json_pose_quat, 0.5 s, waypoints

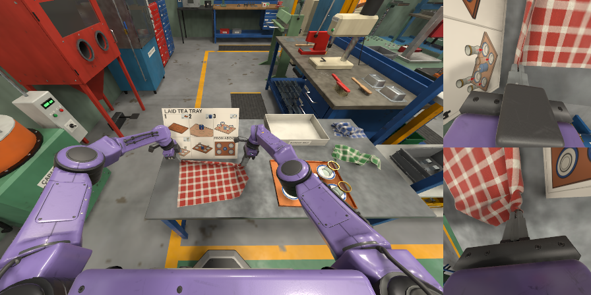R 602 -125 834, -25 26 -93, 97 0 -26, 2. L 617 250 849, 0 -17 -98, -100 -1 0, 2. Base. Head 0 50. Camera 127 0 1541, 64 0 -77, 0 -100 0
{"right": {"position": [0.602, -0.125, 0.834], "rotation": [0.184, -0.706, -0.683, 0.000], "gripper": 0.002}, "left": {"position": [0.617, 0.250, 0.849], "rotation": [0.063, 0.707, -0.702, 0.061], "gripper": 0.002}, "base": [0.000, 0.000, 0.000], "head": [0.002, 0.872]}

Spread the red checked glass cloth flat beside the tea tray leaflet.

{"right": {"position": [0.603, -0.126, 0.833], "rotation": [0.183, -0.705, -0.685, 0.000], "gripper": 0.042}, "left": {"position": [0.617, 0.252, 0.849], "rotation": [0.060, 0.707, -0.702, 0.060], "gripper": 0.000}}
